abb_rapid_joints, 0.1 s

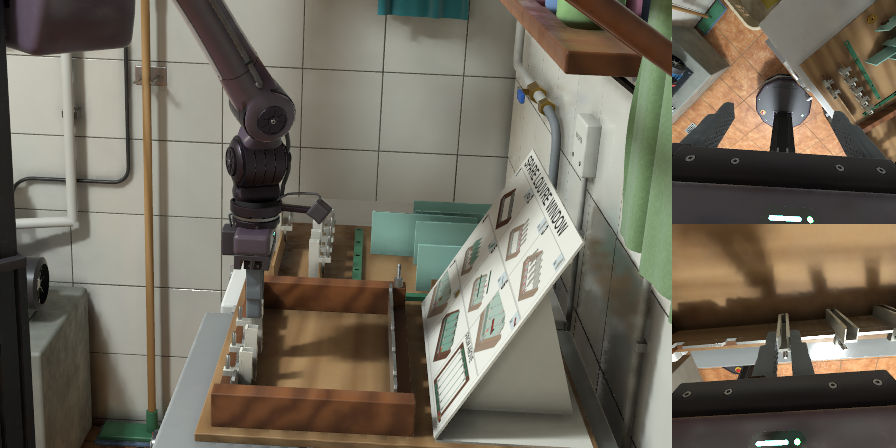R joints 70 126 -130 118 -33 -12 115, 74 -487 90, 0 0 -100, -70 -71 0, 13. L joints 135 12 -115 88 -78 44 161, 482 36 479, 0 0 -100, 0 -100 0, 110. Torso joints 915. Base. Camera -783 -1547 669, 65 69 -32, 73 -68 4
T_ROB_R: MoveAbsJ [69.7,126.5,-130.4,118.3,-32.9,-12.3,114.9], vmax, fine, tool0;
T_ROB_R: g_MoveTo 13.1;
T_ROB_L: MoveAbsJ [135.2,11.5,-115.5,88.0,-77.8,44.5,161.1], vmax, fine, tool0;
T_ROB_L: g_MoveTo 110.0;
Set_torso [914.9];
Set_base [0.0,0.0,0.0];

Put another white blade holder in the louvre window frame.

T_ROB_R: MoveAbsJ [70.3,125.5,-132.1,117.4,-31.6,-12.4,114.8], vmax, fine, tool0;
T_ROB_R: g_MoveTo 0.1;
T_ROB_L: MoveAbsJ [135.2,11.6,-115.5,88.1,-77.8,44.5,161.2], vmax, fine, tool0;
Set_base [0.1,0.0,0.0];
